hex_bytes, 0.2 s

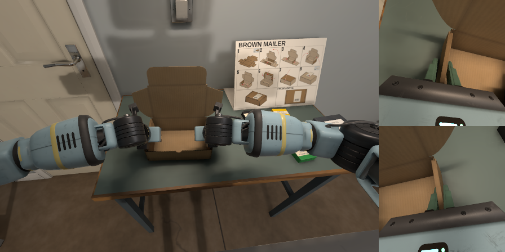R 71 471 392, -2 80 60, 100 0 4, 9. L -150 465 378, -1 81 59, 100 -1 3, 22. Base. Head -6 47. Camera 504, 0 73 68, 100 0 0

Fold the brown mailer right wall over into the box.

7B57FF869800800800EEE93B80C5F9800800800CD5800800800800800
